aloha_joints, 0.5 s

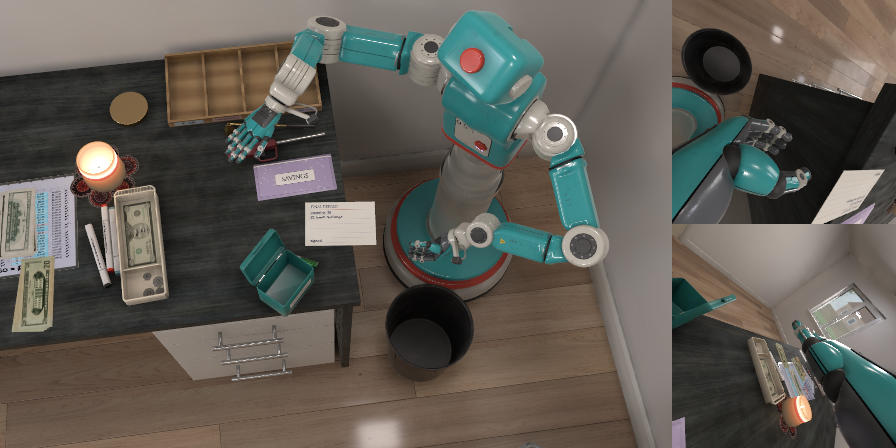R joints 100 69 -57 96 65 -73 29, 444 -291 966, 33 -3 -94, 94 -8 33, 21, tips 37 68 49, 18 97 62, 3 101 68, -11 96 64, -27 82 55. L joints 76 56 -101 128 21 -34 -141, 347 33 735, 53 -84 -7, -11 -15 98, 30, tips 9 -11 82, 14 -51 83, 3 -51 83, -8 -52 80, -19 -53 72. Torso joints 198. Camera 912 260 2253, -31 -24 -92, -61 79 0
[1.329, 0.979, -1.770, 2.227, 0.360, -0.596, -2.467, 0.47, 0.009, -0.011, 0.082, 0.014, -0.051, 0.083, 0.003, -0.051, 0.083, -0.008, -0.052, 0.080, -0.019, -0.053, 0.072, 1.745, 1.204, -0.991, 1.678, 1.143, -1.280, 0.500, 0.33, 0.037, 0.068, 0.049, 0.018, 0.097, 0.062, 0.003, 0.101, 0.068, -0.011, 0.096, 0.064, -0.027, 0.082, 0.055, 0.198]

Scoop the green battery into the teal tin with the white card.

[1.323, 0.952, -1.816, 2.175, 0.310, -0.557, -2.420, 0.47, 0.009, -0.011, 0.082, 0.014, -0.051, 0.083, 0.003, -0.051, 0.083, -0.008, -0.052, 0.080, -0.019, -0.053, 0.072, 1.556, 1.166, -0.810, 1.678, 1.077, -1.304, 0.477, 0.33, 0.037, 0.068, 0.049, 0.018, 0.097, 0.062, 0.003, 0.101, 0.067, -0.011, 0.096, 0.064, -0.027, 0.082, 0.056, 0.223]
